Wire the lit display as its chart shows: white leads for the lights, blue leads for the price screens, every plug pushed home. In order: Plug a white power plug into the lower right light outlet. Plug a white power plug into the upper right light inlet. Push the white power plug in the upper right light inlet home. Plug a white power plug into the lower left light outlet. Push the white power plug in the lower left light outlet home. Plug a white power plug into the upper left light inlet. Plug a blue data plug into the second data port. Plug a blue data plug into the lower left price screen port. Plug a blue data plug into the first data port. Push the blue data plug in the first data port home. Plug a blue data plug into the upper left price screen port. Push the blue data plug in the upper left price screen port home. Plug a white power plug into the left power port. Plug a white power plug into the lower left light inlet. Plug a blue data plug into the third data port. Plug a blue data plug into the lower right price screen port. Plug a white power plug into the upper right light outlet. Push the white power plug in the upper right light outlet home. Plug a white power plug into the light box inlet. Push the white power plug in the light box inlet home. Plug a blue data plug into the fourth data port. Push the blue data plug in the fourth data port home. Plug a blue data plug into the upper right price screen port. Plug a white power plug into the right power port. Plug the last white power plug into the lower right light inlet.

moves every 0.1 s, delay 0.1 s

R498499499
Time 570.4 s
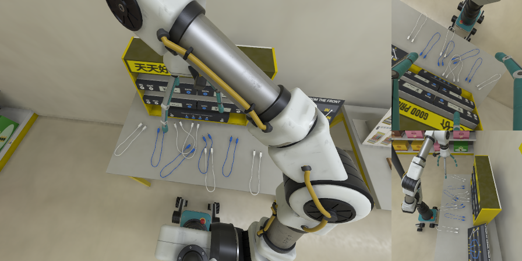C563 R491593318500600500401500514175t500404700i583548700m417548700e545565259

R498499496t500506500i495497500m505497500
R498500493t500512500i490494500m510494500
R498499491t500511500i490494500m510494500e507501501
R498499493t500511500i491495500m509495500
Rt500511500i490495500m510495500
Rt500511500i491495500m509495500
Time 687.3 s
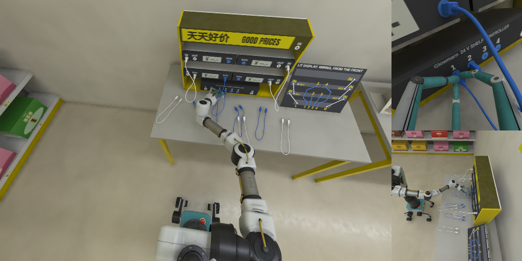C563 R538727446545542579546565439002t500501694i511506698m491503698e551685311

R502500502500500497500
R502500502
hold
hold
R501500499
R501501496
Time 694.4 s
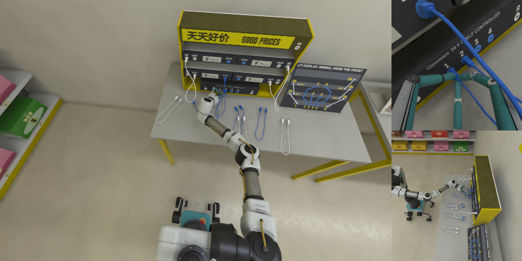C563 R539727443537554576527572436006t500490698i506507700m495507700e560685310

R502499505501500508500
hold
hold
hold
R501500503t500509497
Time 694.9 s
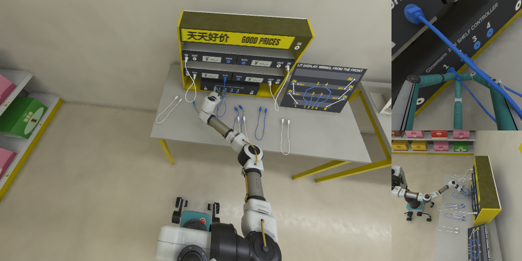C563 R539727443532556576521574436006t500490698i506507700m495507700e561685309

R501500502t500503498i489490494m509490494
R501500501t500492500i505500498m494500498
R500499498t500485502i516507500m483506500
R499497492t500484502i518508501m481508501
R498495482t500491501i514507501
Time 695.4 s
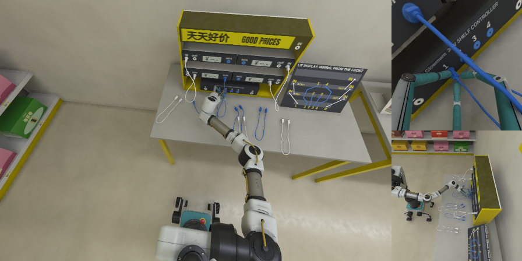C563 R539728442532556576521574436035t500474699i520512699m480511699e563686308

R496487469501499501500t500498500i504502500m496502500
R492481460500498503500
R480477459500496506500e531500490
R466478465499494509500
R451485477499493511500
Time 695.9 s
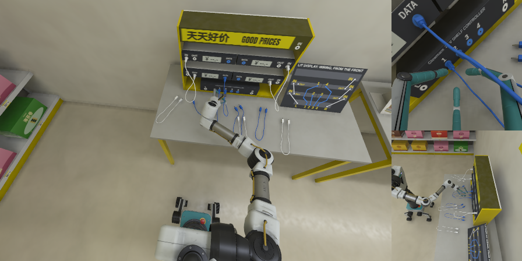C563 R533721428525557578519576438043t500472699i524514699m476514699e575687304

R442491488498492512500
R437495496498492512500
R436497499498491512500
R437500500499491513500
R441505500499491513500
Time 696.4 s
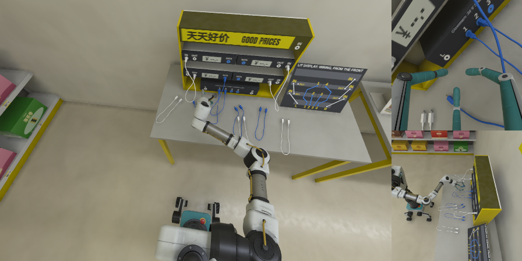C563 R506720426505562578513577438043t500472699i524514699m476514699e567688306

R455515499499493511500
R471524499499494508500
R486526499500496506500
R495522499
R499513499
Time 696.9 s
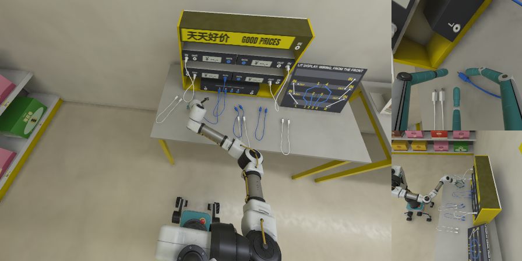C563 R493728426491563577508578438043t500472699i524514699m476514699e563693305

hold
hold
hold
hold
hold
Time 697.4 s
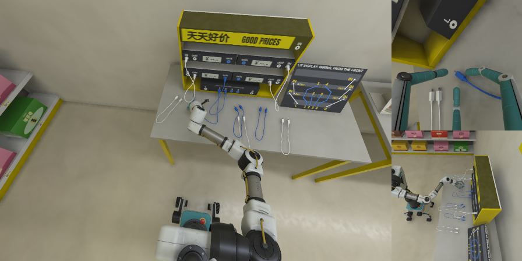C563 R493730426491562578508578438043t500472699i524514699m476514699e563694305

hold
hold
hold
hold
hold
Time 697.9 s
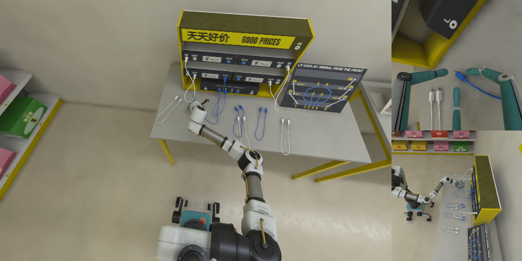C563 R493730426491562578508578438043t500472699i524514699m476514699e563694305

hold
hold
hold
R499505505499494500500t500501500i499499500
R499510509499489501500t500505500i496497500m504498500
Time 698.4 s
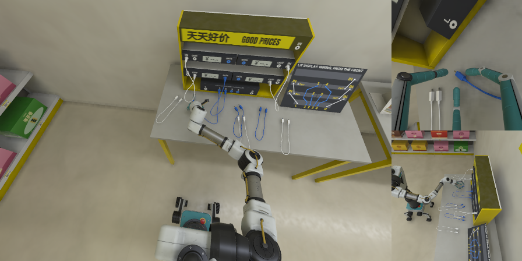C563 R493730426490563577509578438042t500473699i524514699m476514699e564694305

R501512509499489501500
R501511505t500505500i496498500m504498500
R500507501t500504500i496498500m504498500
R499505499t500504500i496498500m504498500
R499503499t500504500i496498500m504498500
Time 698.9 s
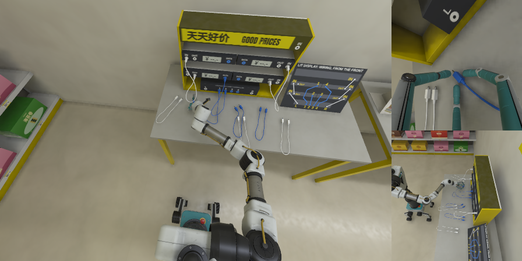C563 R493735429482563575514578438026t500481699i517509699m482509699e565694304

R499503499t500504500i496498500m504498500
Rt500504500i496499500m504499500
R499503499t500504500i496499500m504499500
Rt500504500i496500501m503500501
R499502499t500504500i496500501m503500501
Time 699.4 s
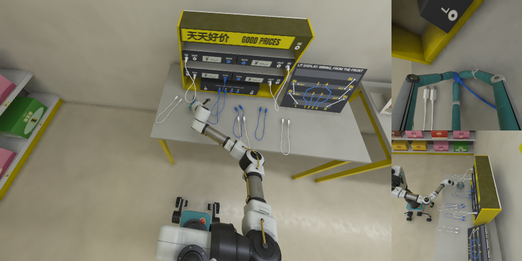C563 R493736429482563575514578438012t500488699i512504699m488505699e565694304

Rt500504500i501503500m499503500
Rt500505500i501503500m499503500
Rt500502499i494499499m505499499
Rt500506497i488496497m511496497
hold
Rt500507497i488496496m511497496
Rt500508497i487496495m512496496
hold
R499496499
R499486499
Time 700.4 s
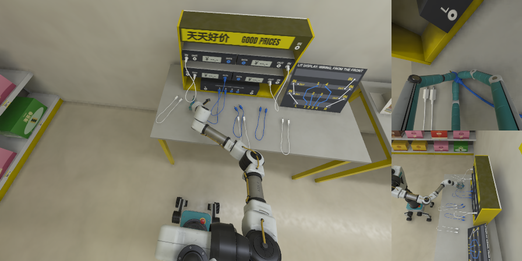C563 R493736429482563575514578438008t500491698i510503699m489504699e565694304

R499482499
R499484499i487495495m514495495
hold
hold
hold
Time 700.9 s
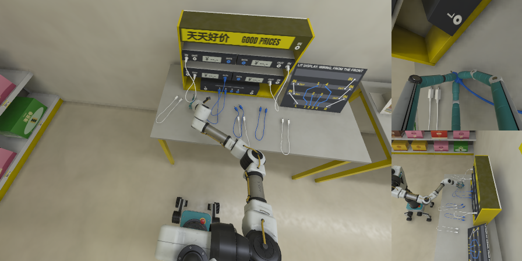C563 R493732428482563575514577438007t500493698i510504699m489504699e566692305

R499488499501501499500t500507498i484494494m517494494
R500476498501503498500t500512496i477490490m523490490
R504459493502506497500i476489489m524489489
R510449488502508496500t500513495i477489490m523489490
R522443488502509496500
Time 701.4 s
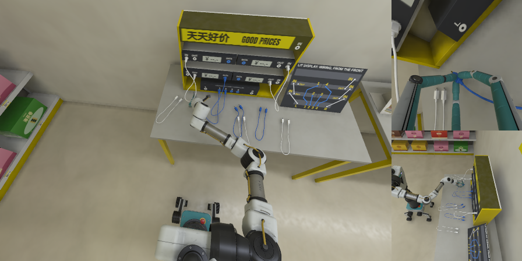C563 R495721427488562577513578439005t500494697i510503699m489504699e567688306

R533444491502508496500
R541445494502508497500
R543446495502507497500
R543446495502507497500
R543445495502507497500
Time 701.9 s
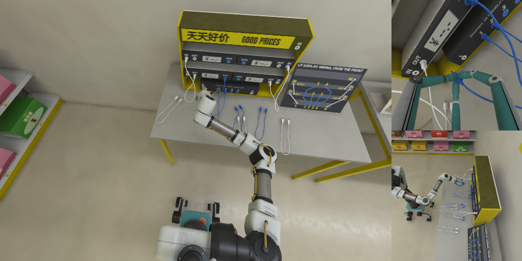C563 R512697424499560580510580440005t500494697i510503699m489504699e577679306

R542446495501507497500
R543446495501507497500
R543445496501507496500
R542446497502507496500
R541449506502507497500
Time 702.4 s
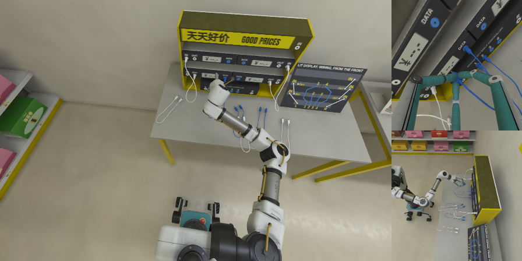C563 R531675423510558581508581441005t500494697i510503699m489504699e585667306

R537455517502507497500
R528468529501506497500
R516482535501505498500
R507493532501503498500
R503497525
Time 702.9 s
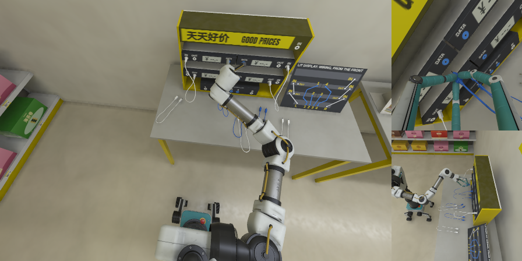C563 R543663434518557580505581442005t500494697i510503699m489504699e580658308

R501498514
hold
R499498501
hold
hold
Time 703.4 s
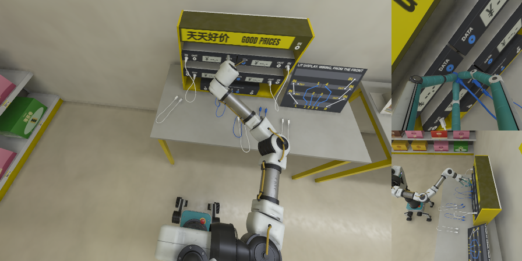C563 R543663438519556581506582442005t500494697i510503699m489504699e578657309

hold
hold
hold
R499500502501503500500
R499500505502505500500
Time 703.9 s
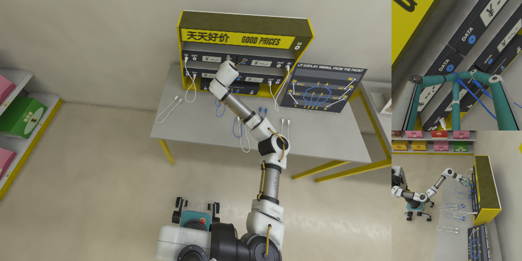C563 R544663438520555581505582443005t500494697i510503699m489504699e577657310

R499501507
R499499506
R500498505501501500500
R500498504
R500499504
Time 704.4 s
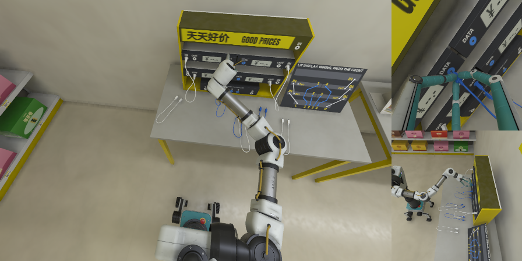C563 R544663441523554581503583444005t500494697i510503699m489504699e574657311

hold
R500499502
hold
hold
hold
R499499502t500518492i468483484m531483485
